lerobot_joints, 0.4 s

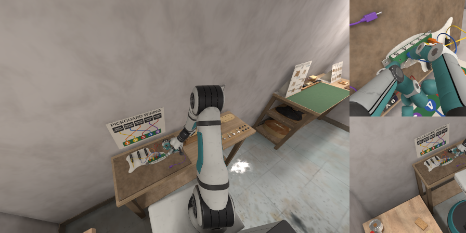R joints 19 37 121 52 50 -89, 471 23 959, 0 64 -77, 89 34 29, 39, tips 0 28 100, 19 -7 147, 16 21 108, -16 22 108, -19 -6 147. Torso joints 788. Base. Camera 20 154 1742, 69 -28 -67, -38 -93 0
{"j1.pos": 18.7, "j2.pos": 37.0, "j3.pos": 121.0, "j4.pos": 52.0, "j5.pos": 50.3, "j6.pos": -89.5, "grip.pos": 24, "thumb_x.pos": 0.0, "thumb_y.pos": 28.4, "thumb_z.pos": 100.1, "index_x.pos": 18.7, "index_y.pos": -6.8, "index_z.pos": 147.0, "middle_x.pos": 15.7, "middle_y.pos": 21.5, "middle_z.pos": 107.9, "ring_x.pos": -16.0, "ring_y.pos": 21.5, "ring_z.pos": 107.8, "little_x.pos": -19.1, "little_y.pos": -5.8, "little_z.pos": 146.6, "t1.pos": 788.0, "forward.pos": 0.0, "left.pos": 0.0, "turn_left.pos": 0.0}

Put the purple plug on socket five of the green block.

{"j1.pos": 18.5, "j2.pos": 34.6, "j3.pos": 124.2, "j4.pos": 50.4, "j5.pos": 47.4, "j6.pos": -55.6, "grip.pos": 24, "thumb_x.pos": 0.0, "thumb_y.pos": 28.3, "thumb_z.pos": 100.2, "index_x.pos": 18.3, "index_y.pos": -6.7, "index_z.pos": 147.1, "middle_x.pos": 15.7, "middle_y.pos": 21.5, "middle_z.pos": 108.1, "ring_x.pos": -16.0, "ring_y.pos": 21.6, "ring_z.pos": 107.9, "little_x.pos": -19.3, "little_y.pos": -5.8, "little_z.pos": 146.6, "t1.pos": 788.1, "forward.pos": -0.1, "left.pos": 0.1, "turn_left.pos": 0.0}
